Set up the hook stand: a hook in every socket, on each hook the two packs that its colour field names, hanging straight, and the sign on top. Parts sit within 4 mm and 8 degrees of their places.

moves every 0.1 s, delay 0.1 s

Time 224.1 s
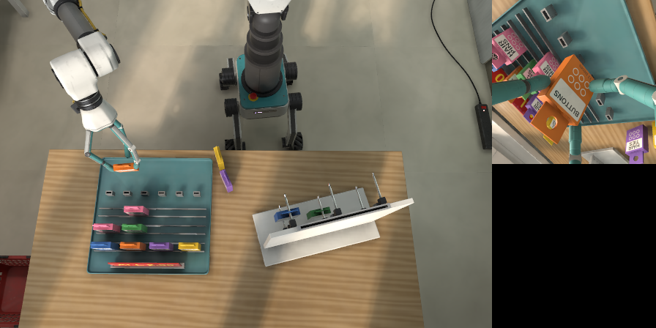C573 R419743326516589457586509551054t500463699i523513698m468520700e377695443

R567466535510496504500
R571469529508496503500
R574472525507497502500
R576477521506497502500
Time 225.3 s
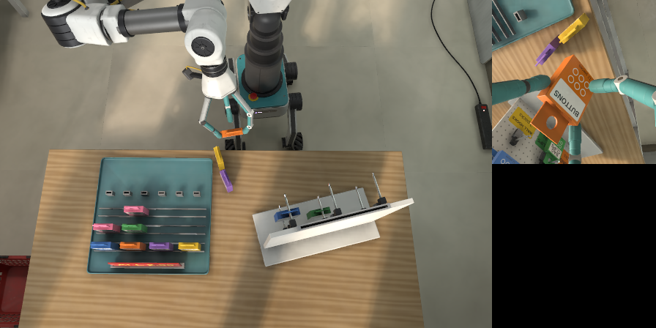C573 R498729343515594470580506560055t500463699i523513698m468520700e403683389

R578517492493498496500
R577519490492499495500
R576521488492499495500
R575523486491499495500
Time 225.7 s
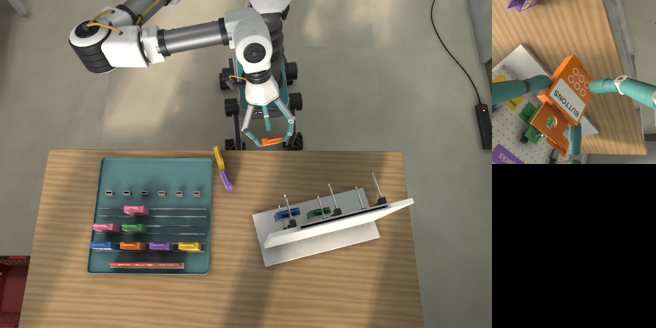C573 R524736338519591463580508560055t500463699i523513698m468520700e421685374

R573525484490499494500e552520471
R572528483489499494500
R570530480488500493500m506490498
R570531479488500493500
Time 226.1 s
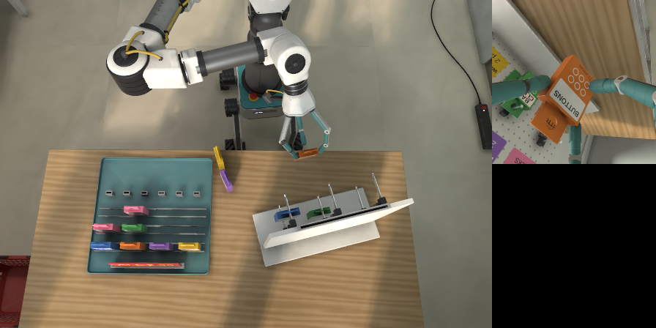C573 R546743332524586454580510560055t500463699i523513698m468520700e436690365

R568532478487500493500
R561528477488499494500
R551523476490500495500
R535514474
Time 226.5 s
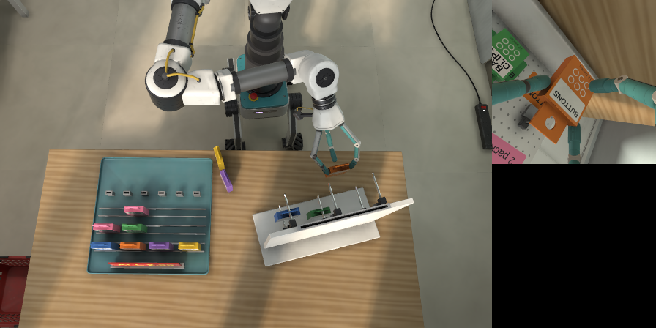C573 R569753323530577444580512559055t500463699i523513698m467519700e455700360

R521506474496500497500
R509502481
hold
hold
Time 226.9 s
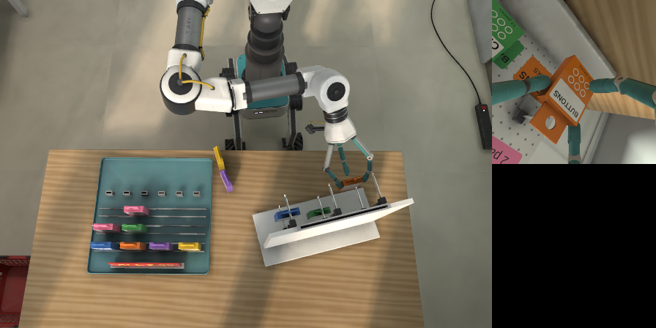C573 R576756315532574440581512558055t500463699i523513698m467519700e462705359

hold
R501498501
hold
R501498497500499501500e501494499
R502499491500498503500
R503500485500498504500
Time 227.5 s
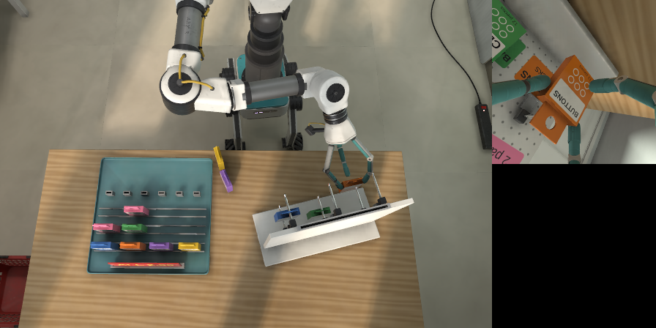C573 R576756314532573440580512558055t500463699i523513698m467519700e462705359

R505502481
R506503480
R506502478
R506503478500501500500
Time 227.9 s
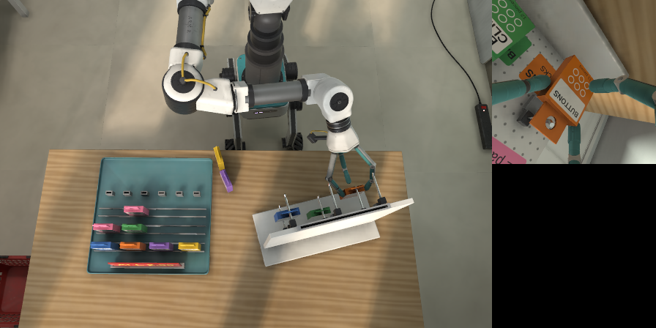C573 R577757308531575441579515560055t500463699i523513698m467519700e464703358

R507503479500502500500
R506503485500503500500
R504501492
hold
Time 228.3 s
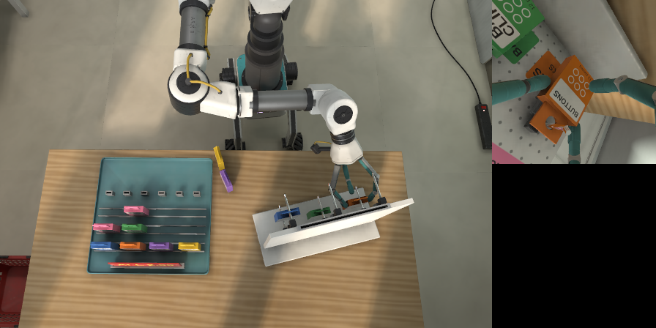C573 R579758301529575441580515558055t500463699i523513698m467519700e468703358

hold
Rm508491498
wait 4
R500500502
hold
hold
